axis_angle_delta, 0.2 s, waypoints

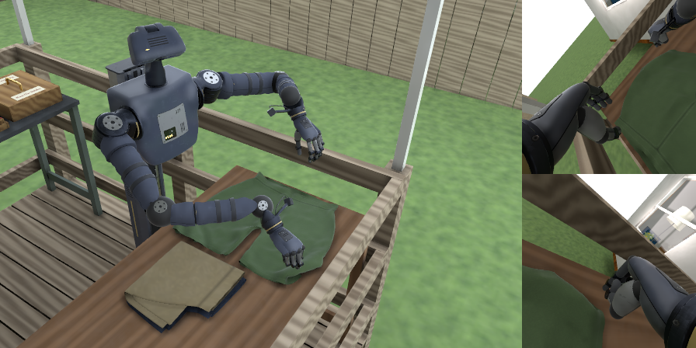R 728 -58 81, 25 -3 -97, 96 -12 25, 0, tips 21 44 80, 18 48 125, 6 44 75, -10 40 66, -22 38 60. L 516 272 246, 9 -2 -100, -97 25 -9, 50, tips 15 -14 124, 21 -79 125, 4 -80 126, -12 -80 122, -27 -81 109. Base. Camera 1308 -970 1224, -51 63 -59, 77 64 2

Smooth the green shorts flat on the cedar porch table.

right position: 0.6 0.8 -2.2; rotation: -0.29 -0.64 -0.71 0.7; thumb: 0.0 0.0 0.0; index: -0.1 0.0 0.0; middle: 0.0 0.0 0.0; ring: 0.0 0.0 0.0; little: 0.0 0.0 0.0
left position: 0.0 0.0 0.0; gripper: 5.0; thumb: 0.0 0.0 0.0; index: 0.0 0.1 0.0; middle: 0.0 0.1 0.0; ring: 0.0 0.0 0.0
base: 0.0 0.0 0.0
